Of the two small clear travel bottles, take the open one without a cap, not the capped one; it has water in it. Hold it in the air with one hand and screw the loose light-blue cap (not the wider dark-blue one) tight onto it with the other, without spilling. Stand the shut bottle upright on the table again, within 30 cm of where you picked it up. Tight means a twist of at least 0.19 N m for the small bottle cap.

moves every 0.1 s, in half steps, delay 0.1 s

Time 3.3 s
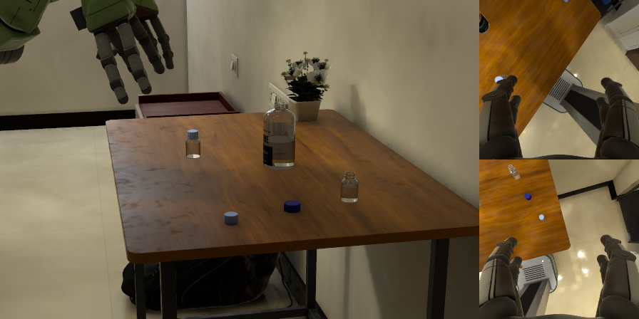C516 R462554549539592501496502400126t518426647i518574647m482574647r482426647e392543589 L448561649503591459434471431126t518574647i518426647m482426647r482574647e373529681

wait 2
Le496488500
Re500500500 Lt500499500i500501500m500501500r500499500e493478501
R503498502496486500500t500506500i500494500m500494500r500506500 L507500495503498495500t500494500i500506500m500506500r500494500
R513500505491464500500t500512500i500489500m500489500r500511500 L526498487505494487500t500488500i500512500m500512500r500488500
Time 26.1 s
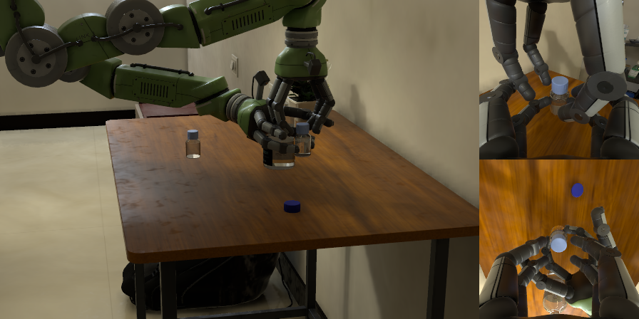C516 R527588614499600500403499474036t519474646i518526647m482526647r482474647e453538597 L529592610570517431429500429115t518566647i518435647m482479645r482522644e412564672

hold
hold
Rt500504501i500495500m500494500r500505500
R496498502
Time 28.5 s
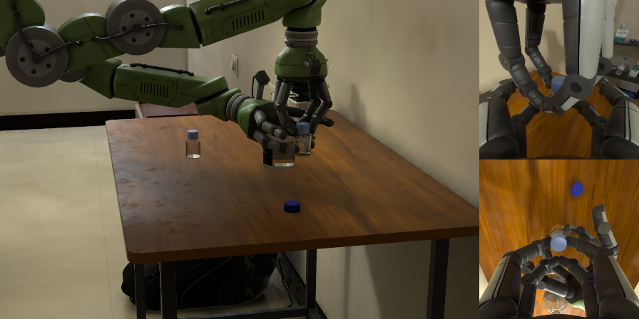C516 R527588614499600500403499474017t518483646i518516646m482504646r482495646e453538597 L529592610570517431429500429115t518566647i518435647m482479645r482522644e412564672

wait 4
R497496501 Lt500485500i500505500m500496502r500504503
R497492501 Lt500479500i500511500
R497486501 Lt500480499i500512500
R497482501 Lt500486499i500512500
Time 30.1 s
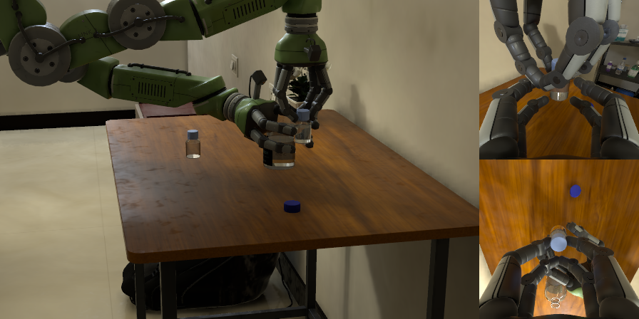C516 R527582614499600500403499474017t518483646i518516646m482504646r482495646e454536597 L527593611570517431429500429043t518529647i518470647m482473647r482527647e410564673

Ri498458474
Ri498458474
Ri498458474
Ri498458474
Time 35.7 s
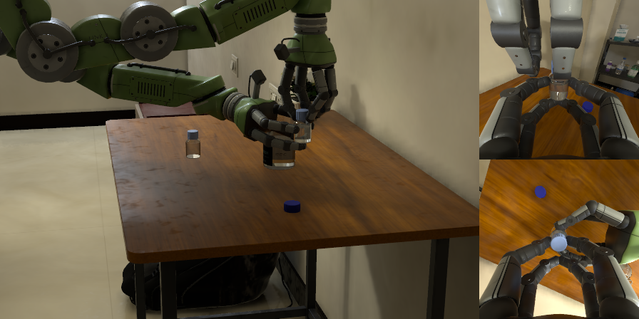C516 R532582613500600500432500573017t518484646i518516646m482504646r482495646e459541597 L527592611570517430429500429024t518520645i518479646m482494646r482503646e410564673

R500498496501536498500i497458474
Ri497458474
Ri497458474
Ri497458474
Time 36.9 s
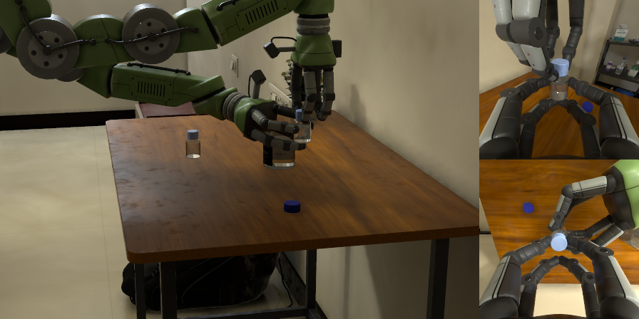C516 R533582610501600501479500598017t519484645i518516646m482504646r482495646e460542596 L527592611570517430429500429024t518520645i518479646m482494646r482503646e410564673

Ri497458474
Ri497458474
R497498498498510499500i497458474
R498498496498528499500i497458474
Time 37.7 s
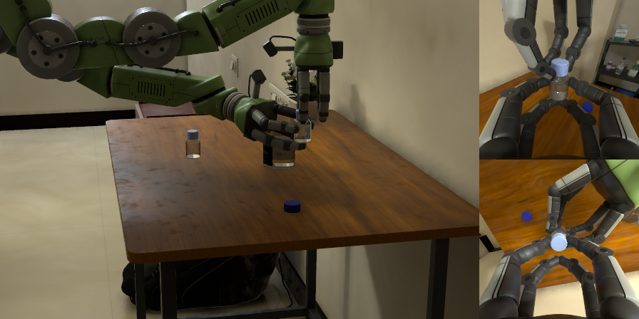C516 R533582609501600500510500600017t518484646i518516646m482504646r482495646e460544595 L527592611570517430429500429024t518519645i518479646m482494646r482503646e410564673

Rt501529484i497458474
Ri497458474 Lt500472486i500541475
Ri497458474
R497498498500510500500i497458474
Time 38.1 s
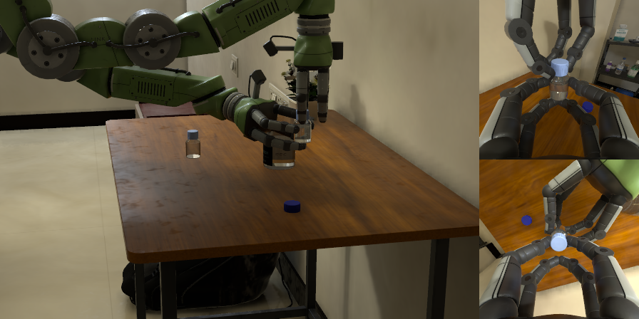C516 R533582609501600501513499599017t519484645i518516646m482504646r482495646e460544595 L527592611570517430429500429024t518519645i518479646m482494646r482503646e410564673

R496498495500528500500i497458474e500494500 Le503502499
R497498494498542499500i497458474e497488498 Le503504499
R495498493498544499500i497458474
R494498494500534500500i497458474
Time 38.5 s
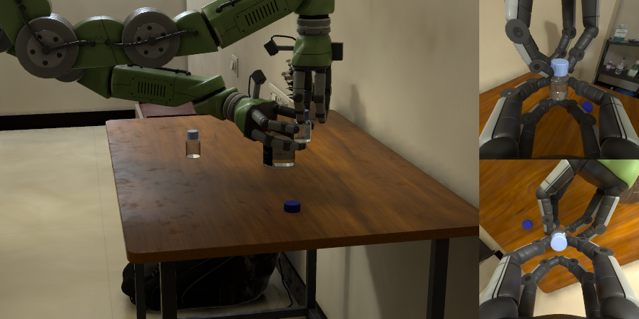C516 R533582608501600500531500595017t519484645i518516646m482504646r482495646e460543595 L527592611569517430429500429024t518519645i518479646m482494646r482503646e410564673

R497498498500518500500i497458474
Ri497458474
Ri497458474
Ri497458474
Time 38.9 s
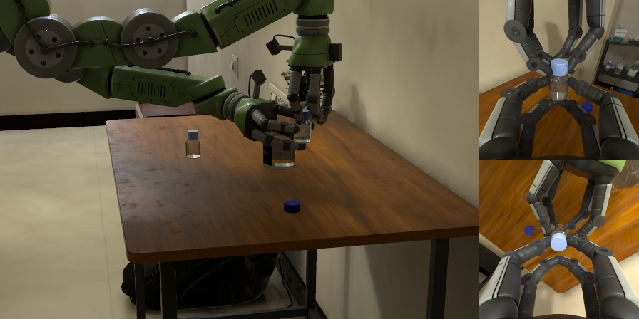C516 R533582607501600500546499589017t519484645i518516646m482504646r482495646e460544595 L527592611569517430429500430024t518519645i518479646m482494646r482503646e410564673

R496498500500508500500i497458474
R495498497500522500500i497458474
R494498494500532500500i497458474 Lt500473487
R493498496500536500500i497458474
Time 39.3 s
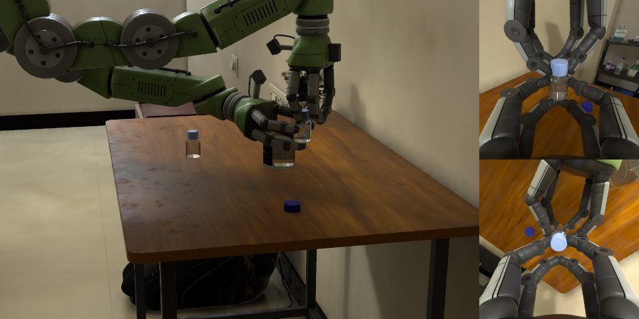C516 R532582607501600500552499585017t518484645i518516646m482504646r482495646e459544595 L527592611569517430429500430024t518519645i518479646m482494646r482503646e410564673

R495498497499528502500i497458474
Ri497458474 Lt500474488i500543474
R496498500498504499500i497458474
R496498500i497458474
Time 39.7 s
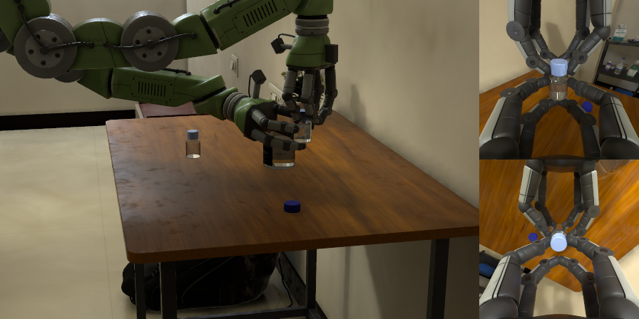C516 R532582607501600500566500575017t518484645i518516646m482504646r482495646e459545595 L527592611569517430429500430024t518518645i518479646m482494646r482503646e410564673

Ri497458474
R497496498500512500500i497458474
R495498497500530500500i497458474e499492497 Le501502498
R493498496500532500500i497458474
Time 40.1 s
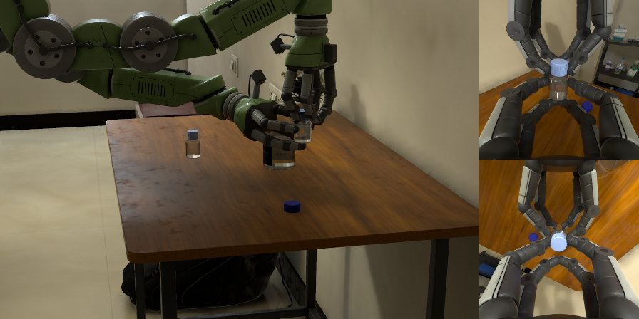C516 R532582606501600499569499572017t518484645i518516646m482504646r482495646e459546594 L527592611569517430429500430024t518518645i518479646m482494646r482503646e410564673

R494498499500518500500i497458474
Ri497458474
R497498501i497458474
Ri497458474
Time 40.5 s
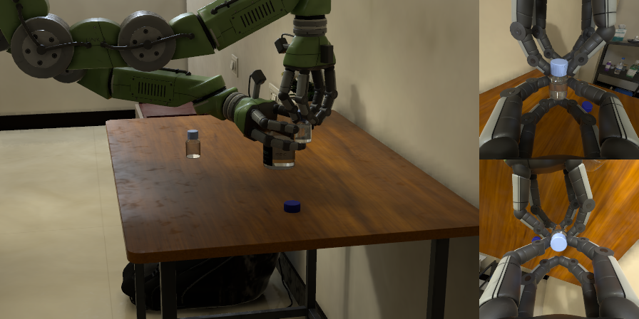C516 R531582606501600499578499562017t518484645i518516646m482504646r482495646e458545594 L527592611569517430429500430024t518518645i518479646m482494646r482503646e410564673

R496498500499512502500i496458474
R492498498500530500500i496458474 Lt501475489i499543473
R492498498500532500500i496458474
Ri496458474
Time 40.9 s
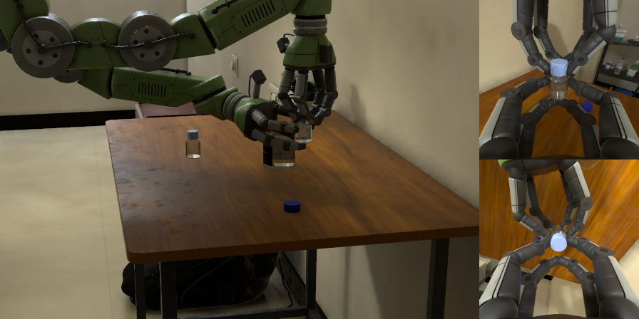C516 R531582606501600499586499552017t518484645i518517646m482504646r482495646e458546594 L527592611569517430429500430024t518518645i518479646m482494646r482503646e410565673

Ri496458474
Ri496458474
Ri496458474
R496498500500514500500i496458474
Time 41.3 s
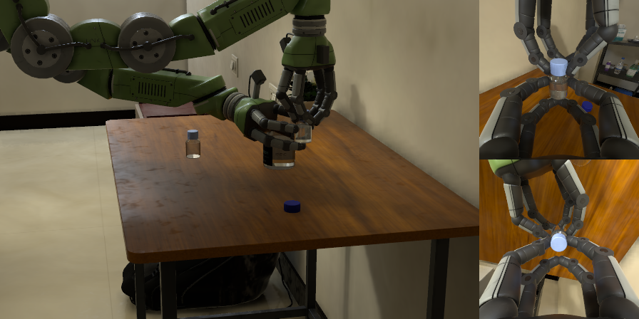C516 R531582606501600499587500549017t518484645i518517646m482504646r482495646e458546594 L527592611569517430428500430024t519518645i518479646m482494646r482503646e410565673

R492498498500532500500i496458474
R492498498500532500500i496458474 Lt500475489i499544472
R493498501500518500500i496458474
Ri495458474
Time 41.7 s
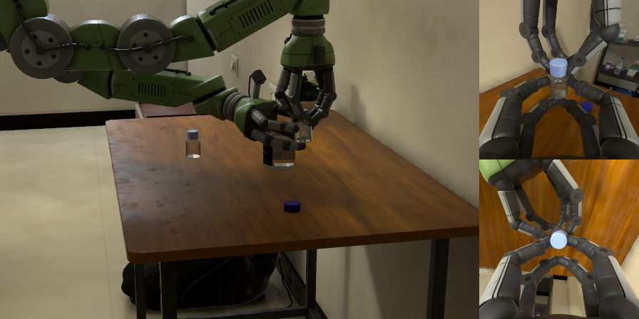C516 R530582605501600499594499533016t518484645i518516646m482504646r482495646e458547594 L527592611569517430429500430024t519518645i518479646m482494646r482503646e410565673

R496498502i495458473
Ri495458473
R498498503500494500500i495458474 Lt500487496i500525489m500524487r500477487
R500498504500482500500i495459474 Lt499500500i500500501m500501500r500499500
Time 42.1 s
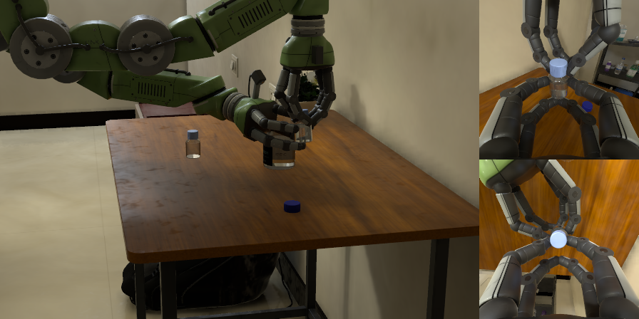C516 R530582605501600499595499532014t518485645i518515646m482504646r482495646e458547594 L527592611569517430429500430024t519519645i518479646m482494646r482503646e410565673

R500498504499476502500i495459474e502482501 Lt500501500i500499500m500499500r500501500e504500498
R499498506499476502500i495459474 Lt500501499i500498500m500499499r500501499
R499498506500484500500t500526485i495459474 L493496505t500501499i500498499m500499499r500501499
R498500503500492500500i495459474 L478496518t500501500i500498500m500498500r500501500
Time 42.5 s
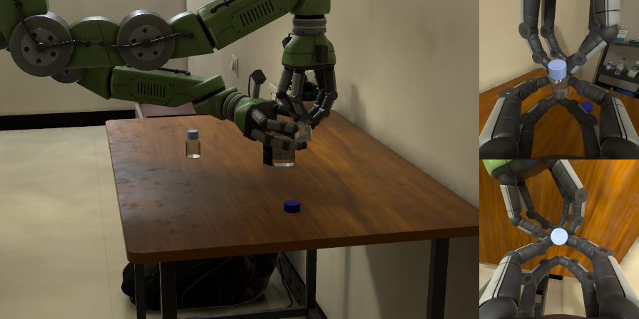C516 R531582605501600499588500547013t519486645i518515646m482504646r482495646e458544594 L527592611570517430429500429029t519522645i518476647m482492647r482506647e409565673

R497500501t500521489i495466481m500467477r500532478 L467486530t500510501i500492500m500487500r500512500
R497508501t500515494i494474488m500475485r500524486 L459478539t500515501i500487500m500473499r500523500
R496518502t499505499i500489495m500477488r500522488 L456466542t500518501i500484500m500474500r500531499
R497528501t499508498i500486493m500474485r500525486 L456456542t500511501i500490500r500521500
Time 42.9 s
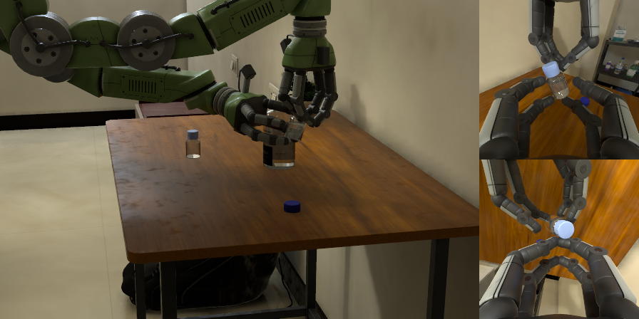C516 R531583605501600499588500548000t519493642i518504642m482504646r482495646e458545594 L521590617570517431430500429046t519531646i518469647m482480647r482517647e403564676

R498536499t499495505i500504505m500500501r500502501 L463454537t500504501i500497500m500493500
R498540499t500497504 L470458529t499498500i500502500r500503500
R497534501t500500502i500501503m500499500 L480468519t499496500i500503500
R497516501t500504500i500497501r500503499 L489484507t500497500
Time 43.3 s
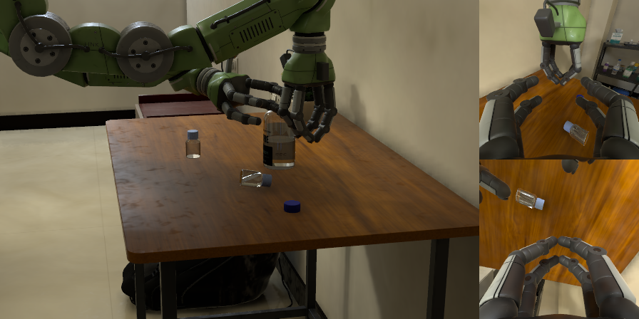C516 R531590605500600499588500548001t518490646i518507646m482506648r482493648e458551594 L513581625570517431430500429064t519540647i518460647m482463647r482537647e393561679

Rt500505500
R498498499t500502499i500495498m500493497r500507497
R497498501t500511495i500483491m500482491r500519491
R497498501t500504498i500493496m500492496r500508496
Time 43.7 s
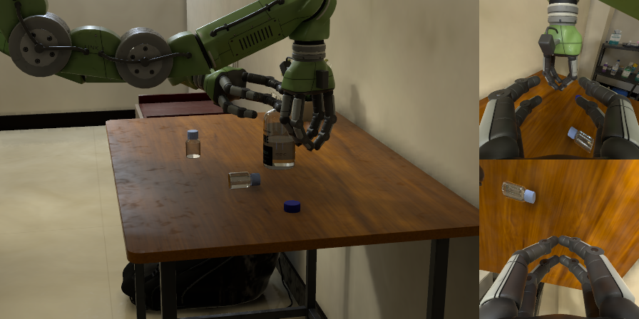C516 R531593605501600499588500548000t518493647i518506648m482506648r482493648e457552594 L512579626570517431429500429059t519537647i518462647m482463647r482537647e392561679

Ri500494498m500493497r500507497
Rt500503499i500495498m500494497r500506497
R496488486499500495500t500499499i500498499m500497498r500503498 L495500497501498505500t500499500i500501500m500501500r500499500
R495470465497500489500t500489500i500510500m500510499r500490499 L491502495504494514500t500491499i500513498m500513498r500487498e492492498
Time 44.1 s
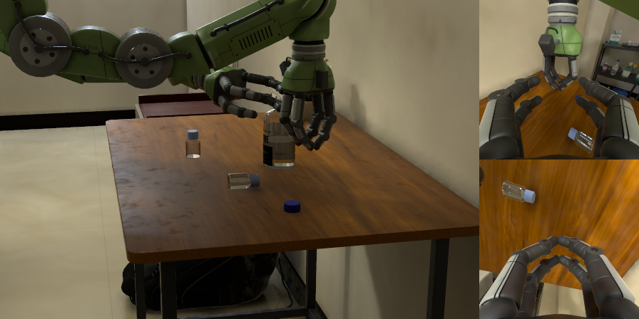C516 R531593606501600499588500548000t518493647i518505647m482506647r482494647e457552594 L512579626570517431429500429059t519537647i518462647m482463647r482537647e392561679

R491452435495500481500t500480500i500522500m500522500r500478500 L485502489508488523500t500497500i500503500m500503500r500497500
R489436406494500471500t500479500i500525500m500524500r500476500 L481506485511484534500t500493499i500509499m500509499r500491499e491478495
R487438401492500470500t500487500i500517500 L480510482513480542500t500501501i500497501m500497501r500503501e499488493
R489452413492500474500 L483512481516476548500e514488487
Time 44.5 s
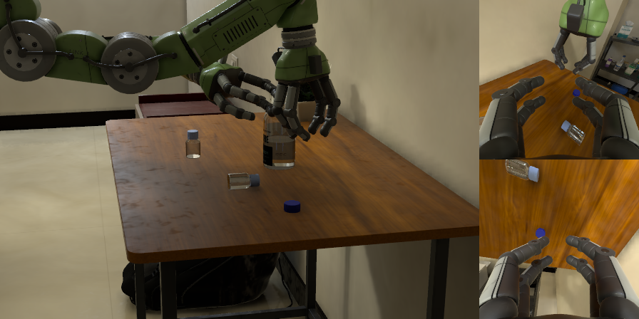C516 R530581589519598495586486549038t518472647i518526647m482526647r482473647e448555587 L509581623570536439437491423044t519531646i518471646m482471646r482529646e390557678

R493468427494500478500r500498500 L485518482518472554500e534484480
R495478433493500480500m500500499 L487524483519470559500t500501500
R494484437493500480500m500499500 L488526484519468564500
R492490440495500481500 L490526485519468564500
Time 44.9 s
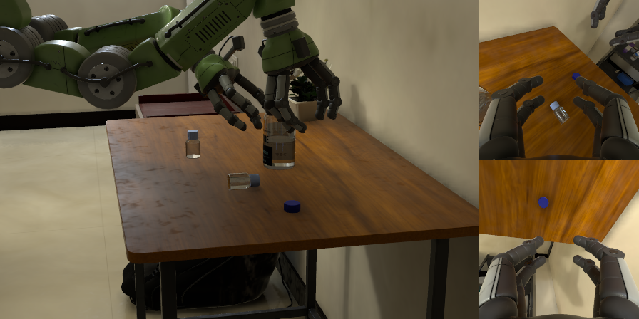C516 R529575573535593491583474550045t518469647i518530647m482531646r482469647e443561581 L506587620559570459461480410050t519533647i518467647m482468647r482533647e400552672

R491494442496502484500 L490528485519468564500
R493496448496502484500 L492530486520468562500
R494500453496500484500 L494530490519470559500
R494502458496500486500 L498528492518474557500
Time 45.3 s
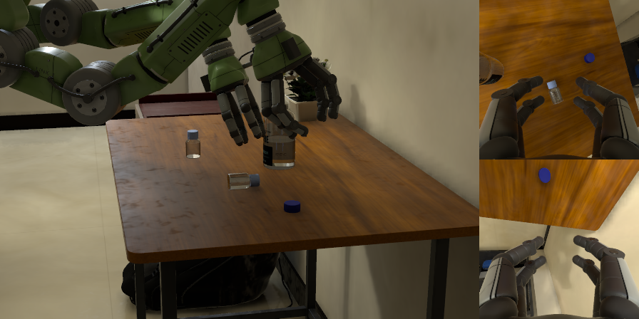C516 R528574562546588488579466550045t518469647i518530647m482530647r482469647e439565578 L504594617531593479489482402050t519533647i518467647m482467647r482533647e415542664

R496500463497500489500 L500524496515476550500
R494500469497500489500 L502520497512478544500
R493500475496500491500 L501514498509482533500
R496500484497500494500 L500510500507488525500
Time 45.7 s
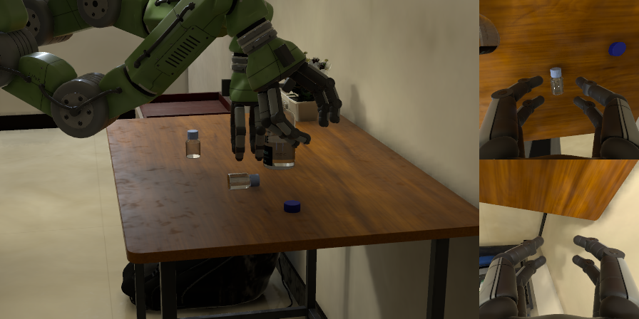C516 R528574552554583486575459551045t518469647i518530647m482530647r482469647e434570575 L503601616492600494515496401050t519533647i518467647m482467647r482533647e439532652

R496498491 L499506502505492515500
hold
R497498501
L497498501498500499500
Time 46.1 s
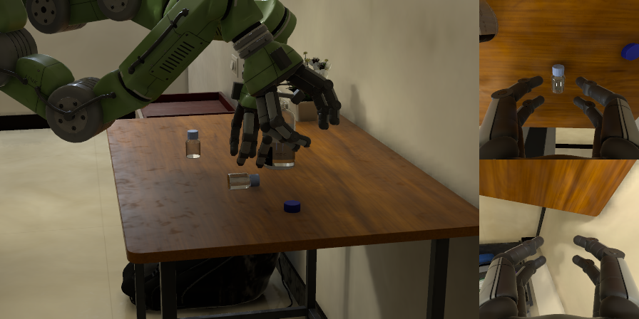C516 R528574550556581485575458552045t518469647i518530647m482530647r482469647e433571575 L503602616483598497520501402050t519533647i518467647m482467647r482533647e444530650

hold
Re508510498 L498500503e502516501
L498504503e499520502
L494512503e499520502
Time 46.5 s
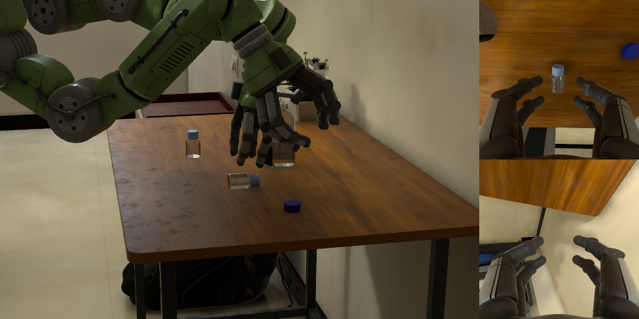C516 R527575550556582485575458552045t518469647i518530647m482530647r482469647e434572575 L503603616483599497520500402050t519533647i518467647m482467647r482533647e443533651

Re504498500 L494518503e499526502
L494530503
L495534501
L496534502498498499500
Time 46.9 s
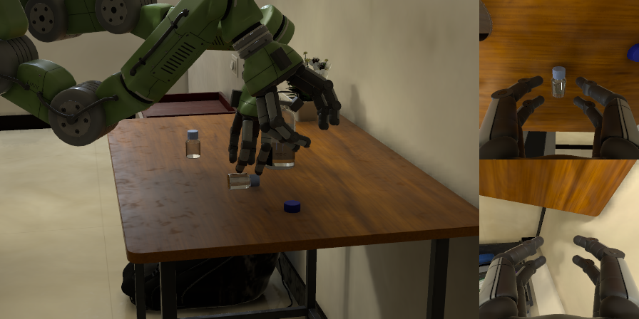C516 R528574550556582485575458552045t518469647i518530647m482530647r482469647e435572575 L502607617483598497520500402050t519533647i518467647m482467647r482533647e443537651

L496532502
L497524501
L497512501
hold
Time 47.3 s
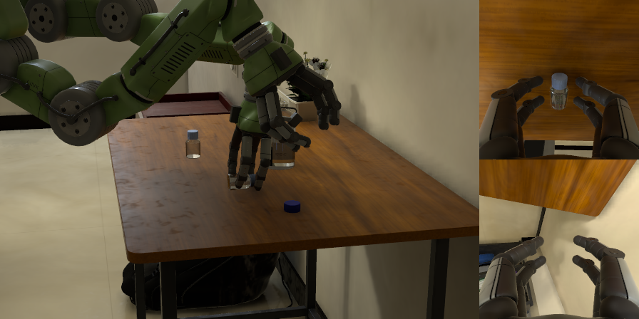C516 R528574550556582485575458552045t518469647i518530647m482530647r482469647e435572575 L502614616483598496521500402050t519533647i518467647m482467647r482533647e443540651

hold
Lt500499500i500501500m500501500r500499500
Lt500494500i500505500m500505500r500495500
hold
Lt500499500i500501500m500501500r500499500
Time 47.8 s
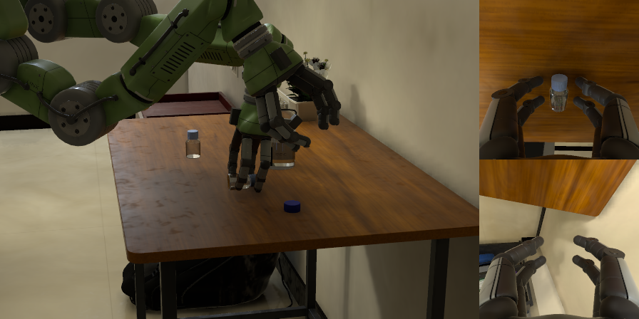C516 R528574550556582485575458552045t518469647i518530647m482530647r482469647e435572575 L502615617483598496521499402047t519531647i518468647m482469647r482532647e443541651

Lt500493498i500510498m500510498r500490498
Lt500499500i500502500m500502500r500498500
hold
Lm500497501
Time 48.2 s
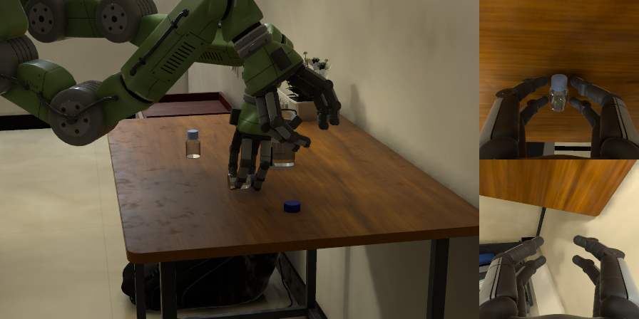C516 R528574550556582485575458552045t518469647i518530647m482530647r482469647e435572575 L502615617483598496521499402033t519525646i518475646m482476646r482524646e443541651

hold
Lt500499500i500501500m500501500r500499500
Lt500494500i500505500m500505500r500495500
hold
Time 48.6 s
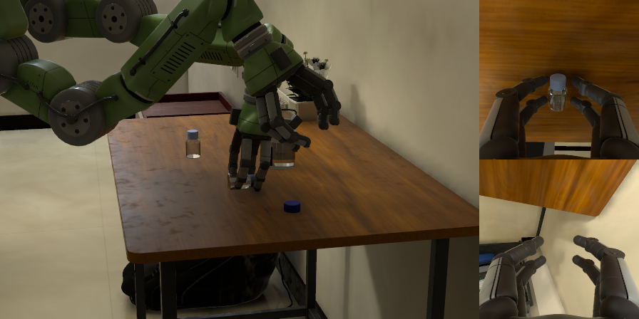C516 R528574550556582485575458552045t518469647i518530647m482530647r482469647e435572575 L502615617483598496521499402037t519527647i518473647m482473647r482527647e443541651

Lt500494500i500505500m500505500r500495500
Lt500494500i500505500m500505500r500495500
Lt500494500i500505500m500501500r500499500
Lt500494500i500505500r500500499
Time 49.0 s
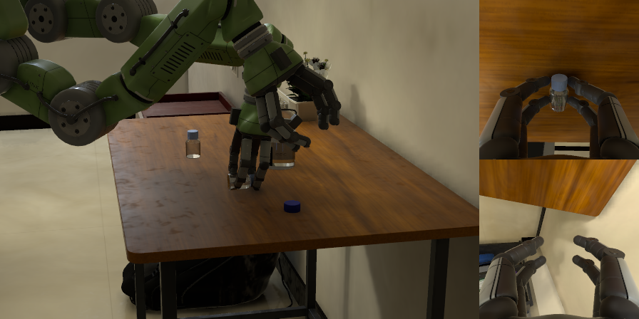C516 R528574550556582485575458552045t518469647i518530647m482530647r482469647e435572575 L502615617483598496521499402022t519518647i518480647m482477647r482522647e443541651

Lt500498499i500502499m500504499r500497499
Lt500493497i500511496m500514496r500487497
Lt500487494i500520492m500522492r500479493
Lt500484492i500524489m500526489r500475490
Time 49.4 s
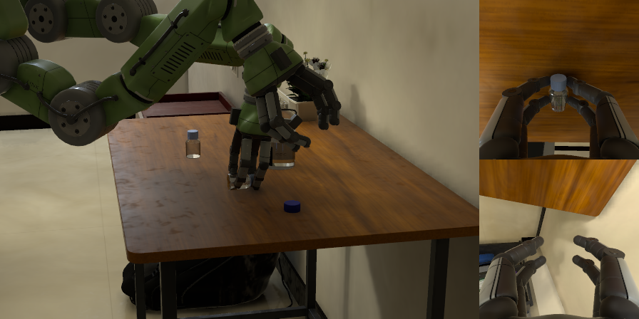C516 R528574550556582485575458552045t518469647i518530647m482530647r482469647e435572575 L502615616483598496520499402018t519516647i518481646m482478647r482521647e443541651

Lt500484493i500523490
hold
Li500522491
hold
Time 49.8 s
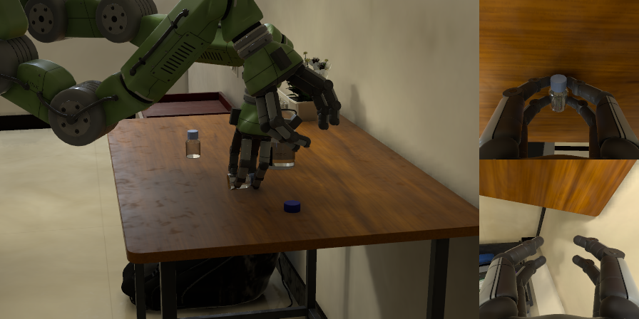C516 R528574550556582485575458552045t518469647i518530647m482530647r482469647e435572575 L502615617483598496521499402016t519515646i518482646m482479647r482520646e443541651

hold
L498492503499502497500
L498484503498504492500
L497478501497506485500
L497474501497508480500
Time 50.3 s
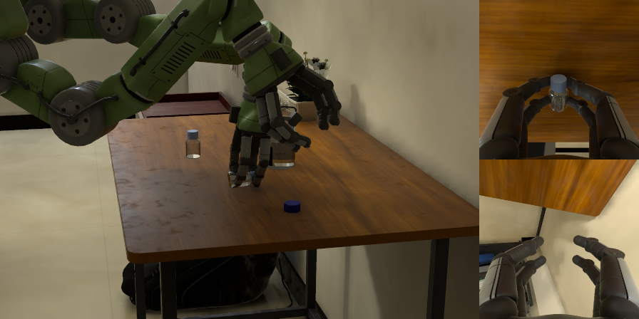C516 R528574550556582485575458552045t518469647i518530647m482530647r482469647e435572575 L502613617487599495518498402016t519515646i518482646m482479647r482520646e439543653

L500468500494510474500
L504468500493514468500
L507468499492518461500
L513468501492520454500
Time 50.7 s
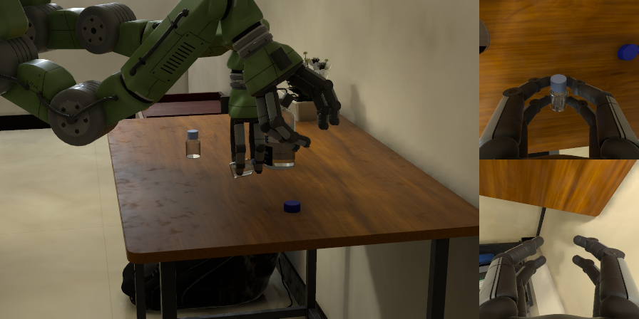C516 R527574550556582485575458552045t518469647i518530647m482530647r482469647e435572575 L504606616509599491508490401016t519515646i518482646m482479647r482520646e427550657

L519472499490520448500
L524476498489522446500
L530484496487524442500
L534494496486526439500
